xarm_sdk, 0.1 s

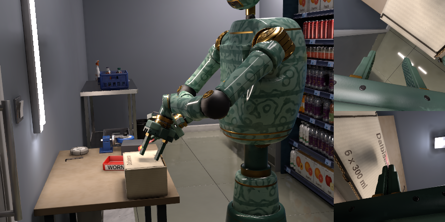R 422 -79 1007, 86 -4 -51, 51 -3 86, 0. L 460 81 986, 45 11 -88, -85 -23 -47, 55. Base. Camera 651 1542 1417, -17 -97 -18, -98 18 -4
right.set_servo_cartesian([421.8, -79.3, 1006.5, 120.6, -0.4, 87.4])
right.set_gripper_position(2)
left.set_servo_cartesian([459.6, 80.6, 986.0, -152.1, -0.4, -75.1])
left.set_gripper_position(425)
base.move(0.0, 0.0, 0.0)

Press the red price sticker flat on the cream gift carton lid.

right.set_servo_cartesian([421.3, -79.7, 1006.8, 120.7, -0.4, 87.4])
right.set_gripper_position(0)
left.set_servo_cartesian([459.3, 80.4, 986.0, -152.1, -0.4, -75.1])
